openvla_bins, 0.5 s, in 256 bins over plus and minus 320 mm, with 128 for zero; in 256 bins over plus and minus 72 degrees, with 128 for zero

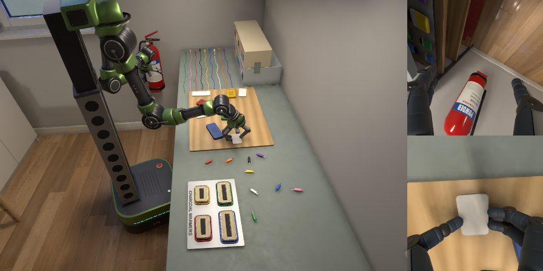R 168 17 1377, 6 74 67, -99 11 -3, 37, tips 0 -27 129, 12 27 131, -12 27 131. L -376 -427 1933, 23 35 91, -87 49 3, 126, tips 0 75 145, 12 -74 147, -12 -74 147. Base. Camera 1813, -6 -74 -67

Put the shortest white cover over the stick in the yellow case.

127 123 123 128 128 128 45 128 129 128 128 127 128 128 127 128 128 128 128 128 128 128 255 128 128 128 128 128 128 128 128 128 128 128 128
